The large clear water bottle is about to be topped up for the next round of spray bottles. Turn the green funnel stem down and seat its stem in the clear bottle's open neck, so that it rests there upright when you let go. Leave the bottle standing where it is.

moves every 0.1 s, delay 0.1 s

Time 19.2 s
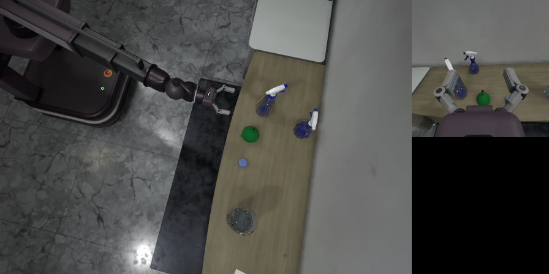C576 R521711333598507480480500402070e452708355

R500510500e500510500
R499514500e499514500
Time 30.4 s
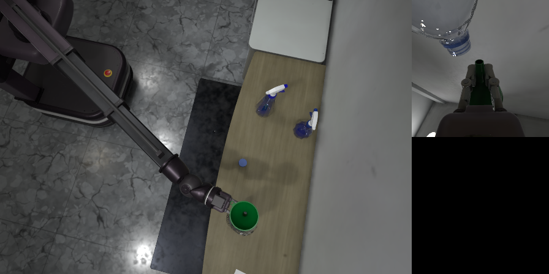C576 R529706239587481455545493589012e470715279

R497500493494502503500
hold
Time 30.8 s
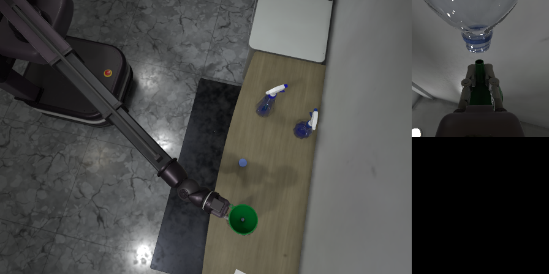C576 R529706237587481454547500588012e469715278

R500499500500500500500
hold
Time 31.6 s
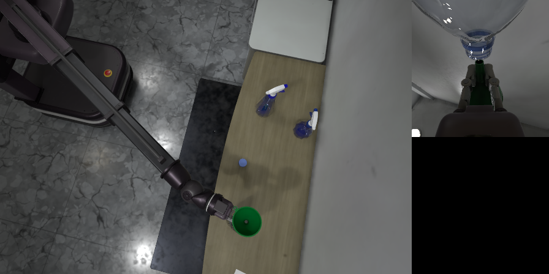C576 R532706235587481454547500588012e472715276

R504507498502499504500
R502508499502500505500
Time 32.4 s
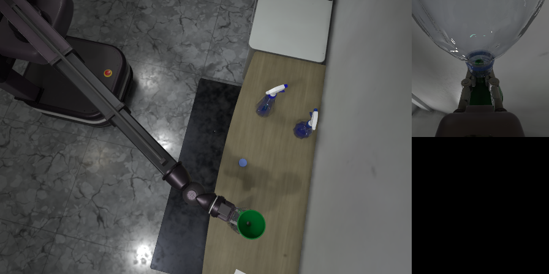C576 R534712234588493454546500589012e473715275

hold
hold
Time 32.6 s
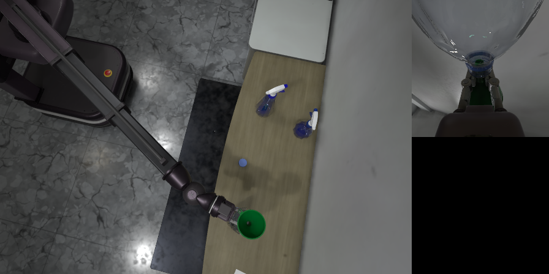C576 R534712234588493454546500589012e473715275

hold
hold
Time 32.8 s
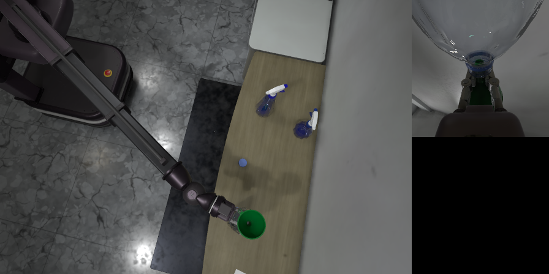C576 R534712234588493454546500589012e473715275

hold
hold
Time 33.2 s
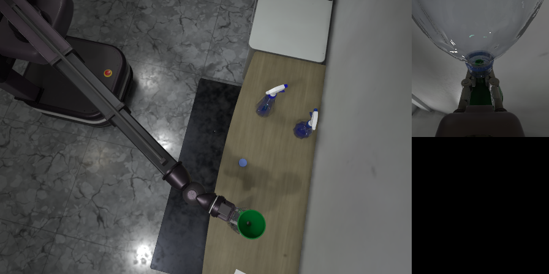C576 R534712234589493454546500589012e473715275

R500499500500500500540
R500499500500500500540
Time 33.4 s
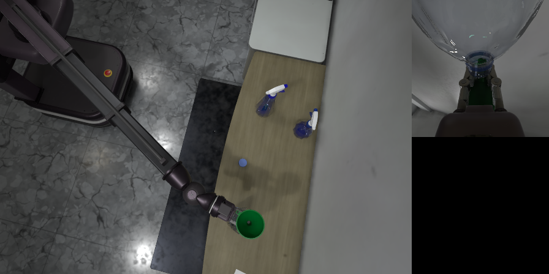C576 R534712234588493454546500589029e473715275

R500500500500500500540
R500500500500500500529
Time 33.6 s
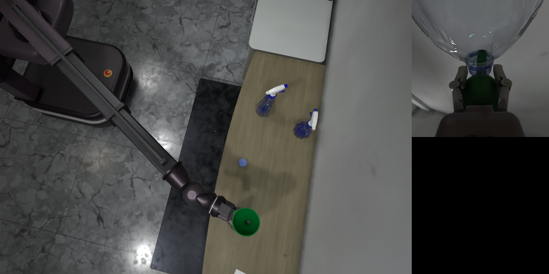C576 R534712234588493454546500589054e473715275

hold
hold
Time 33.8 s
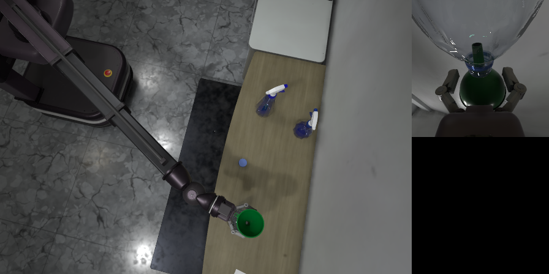C576 R534712234588493454546500589070e473715275

R499500500
R494500503
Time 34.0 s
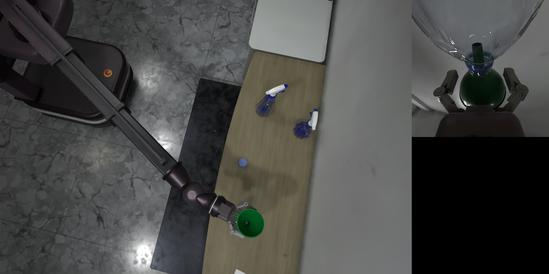C576 R534712234588493454546500589070e473715275

R486500508500501500500
R475500514
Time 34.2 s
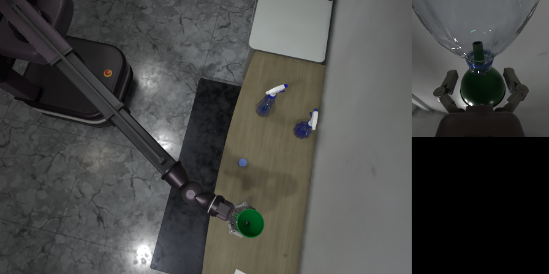C576 R531712236588493453547500588070e471715276

R466500518500501500500
R462499520500501500500
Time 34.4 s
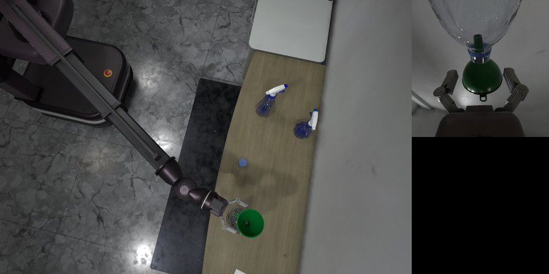C576 R526712239588493453547500588070e468715278

R463500520500501500500
R470500516500501500500
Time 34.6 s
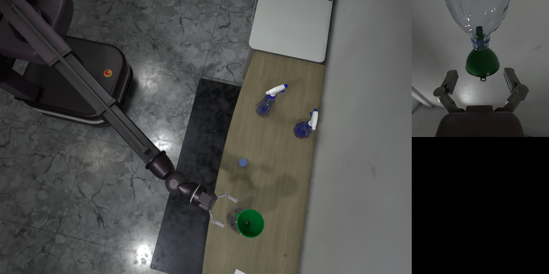C576 R517712243588493452548500588070e459715283

R479500511500501500500
R489500505
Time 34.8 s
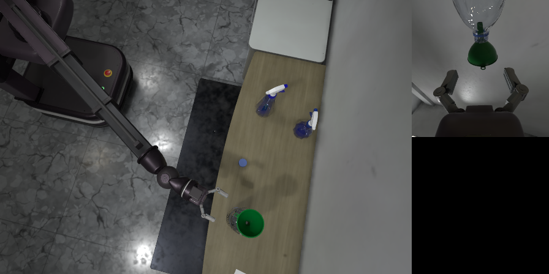C576 R510712247587493451549500587070e451715289

hold
hold
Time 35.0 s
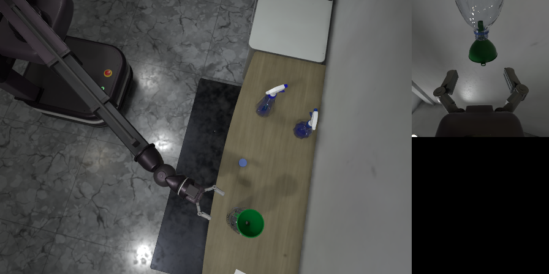C576 R509712247587493451549500587070e450715289

R501500500
hold
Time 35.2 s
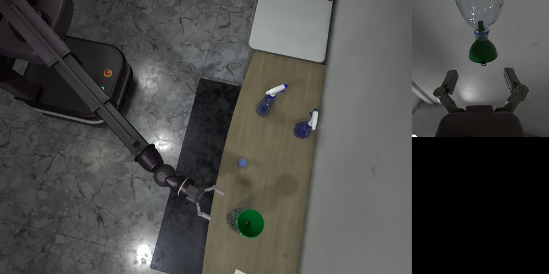C576 R509712247587493451549500587070e450715289

hold
hold
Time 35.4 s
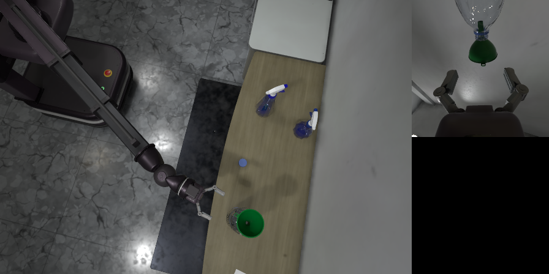C576 R509712247587493451549500587070e450715289

hold
hold
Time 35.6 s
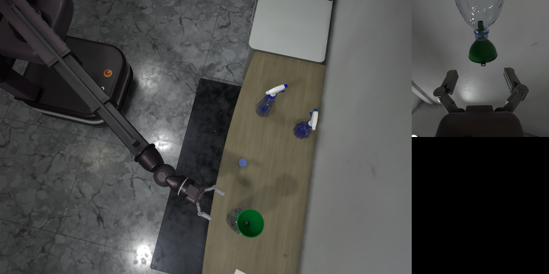C576 R509712247587493451549500587070e450715289

hold
hold
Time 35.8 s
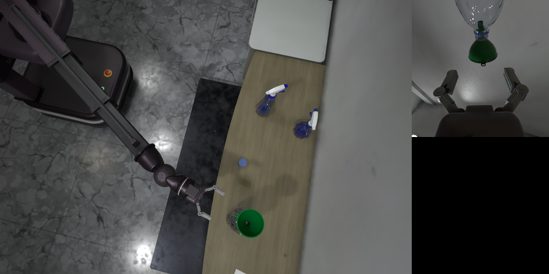C576 R509712247587493451549500587070e450715289

hold
hold
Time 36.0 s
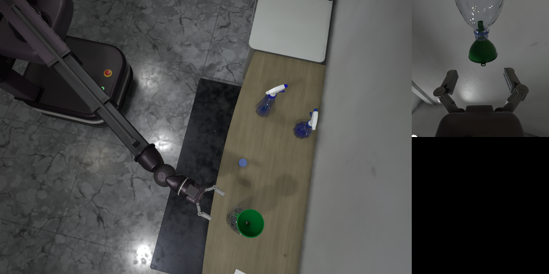C576 R509712247587493451549500587070e450715289

hold
hold
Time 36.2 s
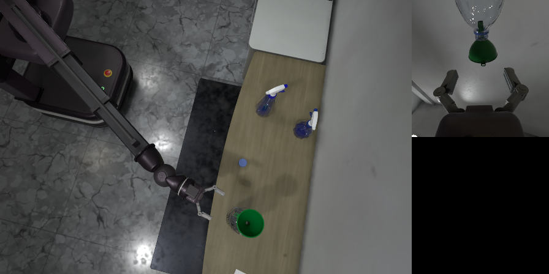C576 R509712247587493451549500587070e450715289

hold
hold
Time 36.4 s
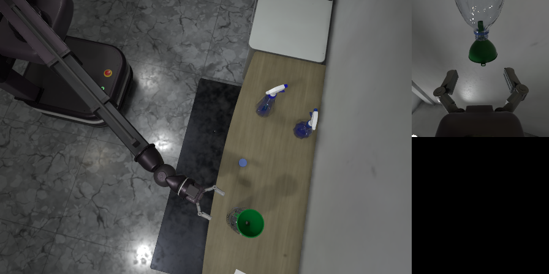C576 R509712247587493451549500587070e450715289

hold
hold
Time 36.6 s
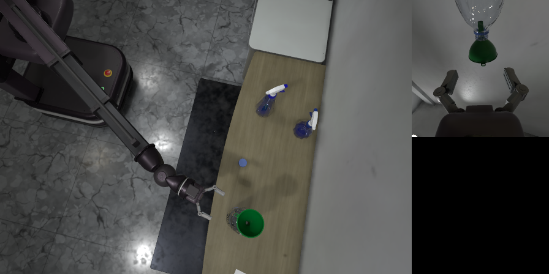C576 R509712247587493451549500587070e450715289

done
